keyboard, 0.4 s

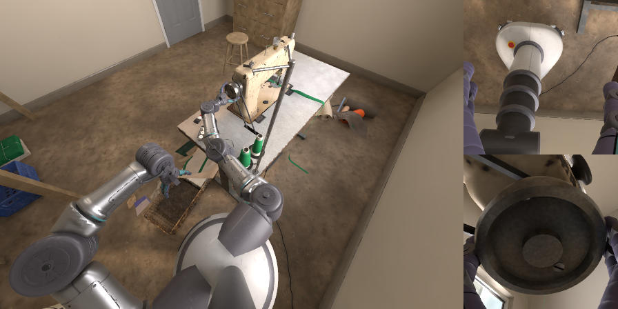R -1 498 636, 62 2 79, -70 -45 55, 78, tips 0 -45 96, 8 44 97, -8 44 97. L -178 490 169, 0 100 0, 68 0 73, 83, tips 0 50 96, 8 -49 97, -8 -49 97. Camera 708, 0 87 50, 100 0 0

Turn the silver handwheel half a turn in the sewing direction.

R> z5 thumb 0 -7 -2 index 0 9 -1 middle 0 8 -1
